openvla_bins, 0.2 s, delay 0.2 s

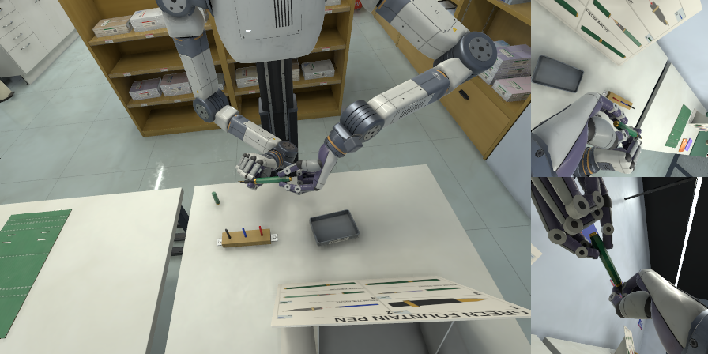R -59 31 706, -57 77 -30, -23 -50 -84, 0, tips 35 63 105, 21 42 64, 6 40 64, -10 38 59, -22 37 55. L 47 5 658, -95 13 30, -23 -91 -34, 10, tips 15 -34 125, 24 -56 126, 6 -61 126, -10 -40 66, -22 -39 59. Base. Camera 755, -11 -64 -76

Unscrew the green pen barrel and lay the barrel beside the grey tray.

128 128 128 129 131 128 0 128 128 128 128 128 128 128 128 128 128 128 128 128 128 128 128 128 128 205 119 96 0 128 130 129 129 128 128 127 128 128 128 128 127 128 128 128 128 128 128
